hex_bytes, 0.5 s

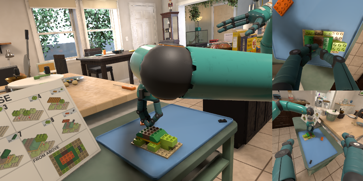R 373 9 761, -91 37 -17, -25 -18 95, 126, tips 0 -75 146, 12 74 147, -12 74 147. L 23 293 619, -1 100 2, 74 3 -67, 0, tips 0 3 144, 12 -6 145, -12 -6 146. Base. Camera 1182, -3 27 96, 99 10 0

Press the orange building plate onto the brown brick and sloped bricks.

800800800800800800000800800800800800800800800800AEC54D7C6BBF8C6402A1A8009458098006EF8048006EA803800800800
